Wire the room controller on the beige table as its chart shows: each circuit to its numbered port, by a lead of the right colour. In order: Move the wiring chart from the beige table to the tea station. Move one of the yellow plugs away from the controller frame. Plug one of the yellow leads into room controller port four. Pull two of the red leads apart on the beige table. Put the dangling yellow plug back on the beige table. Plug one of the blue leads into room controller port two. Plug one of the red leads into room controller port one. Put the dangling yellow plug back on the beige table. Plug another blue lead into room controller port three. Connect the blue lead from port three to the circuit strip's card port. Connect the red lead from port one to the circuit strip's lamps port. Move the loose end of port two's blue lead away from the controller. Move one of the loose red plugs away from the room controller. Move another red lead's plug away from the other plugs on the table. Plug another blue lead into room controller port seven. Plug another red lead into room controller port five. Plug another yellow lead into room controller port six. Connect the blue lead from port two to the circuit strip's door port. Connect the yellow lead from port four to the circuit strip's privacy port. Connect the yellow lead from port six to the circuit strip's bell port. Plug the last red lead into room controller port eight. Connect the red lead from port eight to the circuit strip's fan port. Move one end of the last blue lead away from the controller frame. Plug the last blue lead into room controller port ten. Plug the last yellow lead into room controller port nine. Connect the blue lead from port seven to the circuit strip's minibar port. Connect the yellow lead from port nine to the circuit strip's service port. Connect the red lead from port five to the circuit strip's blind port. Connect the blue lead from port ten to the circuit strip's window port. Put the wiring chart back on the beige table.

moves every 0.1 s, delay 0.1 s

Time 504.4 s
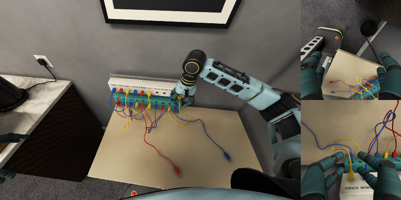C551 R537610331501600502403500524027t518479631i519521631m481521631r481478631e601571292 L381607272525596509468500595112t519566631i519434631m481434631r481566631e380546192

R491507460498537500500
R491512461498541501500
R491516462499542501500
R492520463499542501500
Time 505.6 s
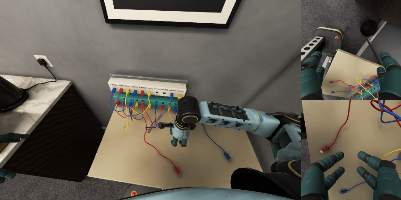C551 R529632295500600500514500599027t518479631i519521631m481521631r481478631e604584282 L381607272525596509467500595112t519566631i519434631m481434631r481566631e380546193

R493528473500542501500
R494527472500542501500
R497527469500541501500
R502528465500537500500
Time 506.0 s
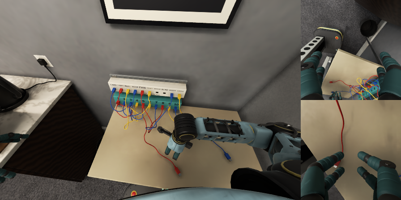C551 R527642285499600500560500580027t518479631i519521631m481521631r481478631e603591277 L381608272525596509467500595112t519566631i519434631m481434631r481566631e380546193

R508529463500532500500
R509528471500522500500
R507526482501512501500
R503518492
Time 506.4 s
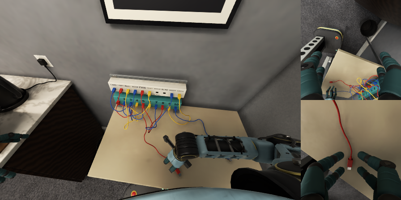C551 R529651276499600500581500558027t518479631i519521631m481521631r481478631e605594270 L381607273525596509467500595112t519566631i519434631m481434631r481566631e380546193

R502509498
R501503499500500500500
hold
hold
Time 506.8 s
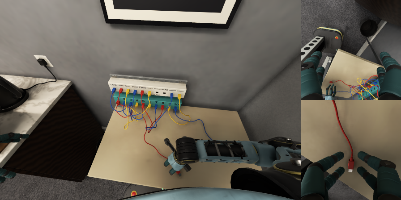C551 R529654275499600501582500558027t518479631i519521631m481521631r481478631e605595268 L381608272525596509467500595112t519566631i519434631m481434631r481566631e380546193

R503507499500504500500
R505515499500507500500
R505521499500508500500e501501497
R504522498500506500500e500501498
R503518499500504500500e499502498
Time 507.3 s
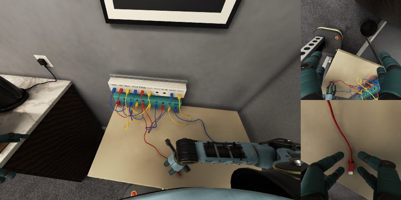C551 R530659275499600501586500552027t518479631i519521631m481521631r481478631e606595267 L381607272525596509467500595112t519566631i519434631m481434631r481566631e380546193

R502514499
R501508499
hold
R500501499
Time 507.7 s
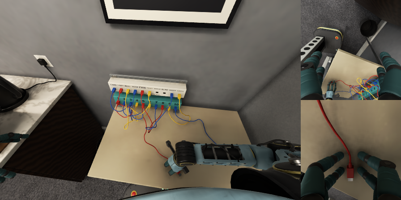C551 R530664275500600501587500549027t518479631i519521631m481521631r481478631e605596266 L381607272525596509467500595112t519566631i519434631m481434631r481566631e380546193

hold
hold
R501500500t500505500i500495500m500495500r500504500
R501501500
Rt500505500m500495500
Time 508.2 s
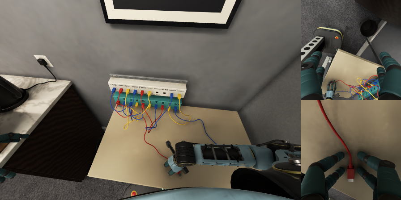C551 R530664275500600501587500549020t518482631i519518631m481519631r481481631e605596267 L381607272525596509467500595112t519566631i519434631m481434631r481566631e380546193

Rt500505500i500495500m500495500r500504501
Rt500505500m500495500
Rt500505500i500495500m500495500r500504500
Rt500505500i500495500m500495500r500505500
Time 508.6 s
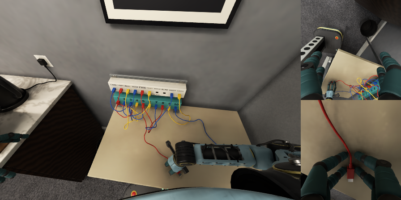C551 R530664275500600501587500549009t518488631i519513631m481515631r481484631e605596267 L381607272525596509467500595112t519566631i519434631m481434631r481566631e380546193

Rt500505500i500495500m500499500r500506500
Rt500506500i500495500r500500499
Rt500506500i500495500r500500499
Rt500506499i500494499
